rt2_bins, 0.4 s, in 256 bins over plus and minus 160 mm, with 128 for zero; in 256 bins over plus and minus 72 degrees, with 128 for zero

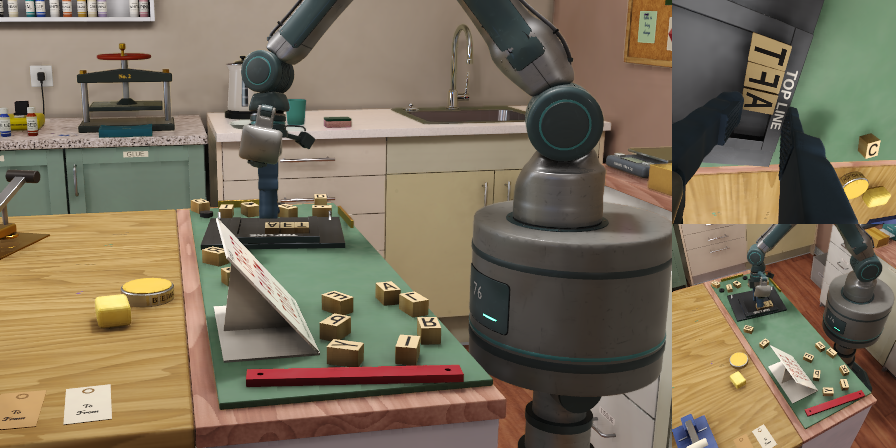R 503 -197 76, 5 18 -98, 24 95 19, 44. Base. Camera 817 1267 429, -28 -93 -24, -96 29 0

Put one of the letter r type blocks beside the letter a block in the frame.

0 116 198 133 128 128 128 119 128 128 128
